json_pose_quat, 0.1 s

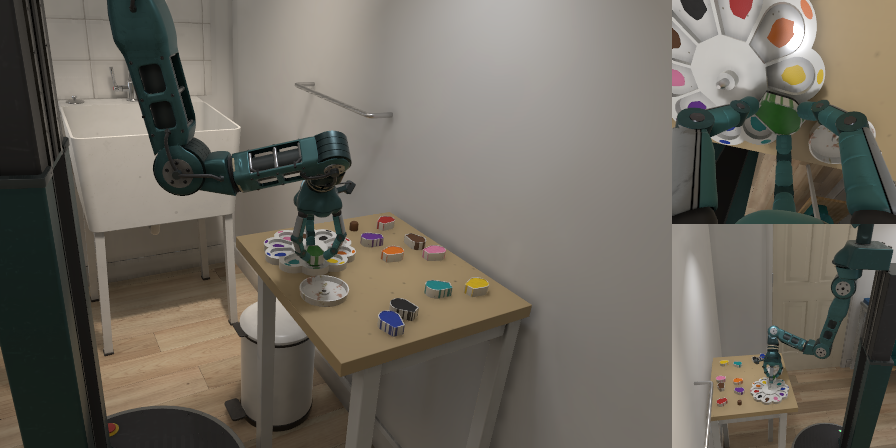R 393 -11 844, 0 1 -100, -1 -100 -1, 42, tips 0 -38 153, 22 13 154, -21 12 153. Base. Camera 127 -958 1344, 28 87 -41, 96 -28 7
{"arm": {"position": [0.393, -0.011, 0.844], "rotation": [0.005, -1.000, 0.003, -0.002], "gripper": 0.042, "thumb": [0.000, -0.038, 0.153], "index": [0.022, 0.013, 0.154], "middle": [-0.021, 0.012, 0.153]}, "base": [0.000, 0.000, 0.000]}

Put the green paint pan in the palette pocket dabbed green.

{"arm": {"position": [0.393, -0.011, 0.840], "rotation": [0.005, -1.000, 0.002, -0.003], "gripper": 0.027, "thumb": [0.000, -0.032, 0.151], "index": [0.006, 0.004, 0.146], "middle": [-0.007, 0.004, 0.146]}}
